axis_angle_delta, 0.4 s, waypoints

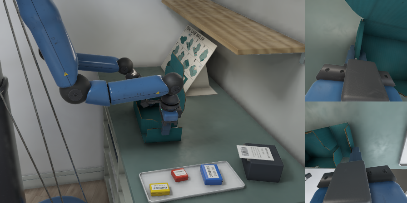R 503 -187 70, 1 20 -98, -7 -98 -20, 0. L 531 139 28, 57 -3 -82, -6 -100 0, 13. Base. Camera 159 -1195 735, 24 86 -45, 97 -25 5

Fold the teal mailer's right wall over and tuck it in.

right position: 0.2 2.5 0.1; rotation: 0.16 -0.97 -0.19 2.4; gripper: 3.2
left position: 0.0 0.1 -0.7; rotation: -0.50 -0.81 0.31 0.1; gripper: 0.3
base: 0.0 0.0 0.0
